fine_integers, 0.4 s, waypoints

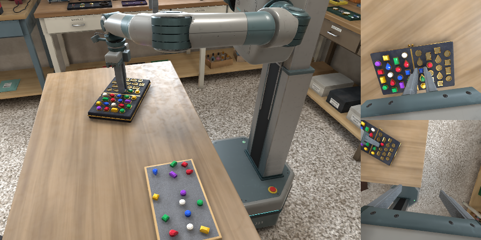R 460 -250 258, 0 0 -100, 0 -100 0, 128. L 638 53 49, 0 0 -100, -38 -93 0, 19. Base. Camera 616 1064 629, -17 -78 -60, -98 21 0
45953,-24952,25842,-31401,3,26,12800,63794,5263,4859,30828,-6018,-63,1873,0,0,0

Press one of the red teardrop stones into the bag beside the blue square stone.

45945,-24881,25848,-31405,2,33,12800,61846,21036,6750,31019,-5045,38,2273,-3,-4,0
